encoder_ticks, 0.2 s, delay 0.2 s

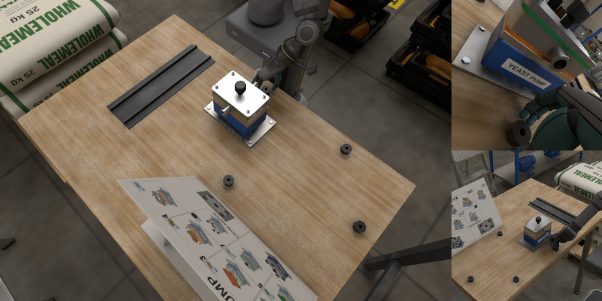R joints -36 15 24 122 -53 58 125, 336 242 867, 0 0 -100, 86 -51 0, 40, tips 13 13 105, 20 66 106, 6 66 105. Torso joints 487. Base. Camera 825 564 1603, -30 -32 -90, -70 72 -2
1643,2216,2318,3438,1440,2709,3468,40,13,13,105,20,66,106,6,66,105,487,0,0,2048

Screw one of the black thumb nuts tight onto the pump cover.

1642,2218,2318,3438,1438,2709,3470,36,13,17,105,20,62,106,6,63,105,487,0,0,2048
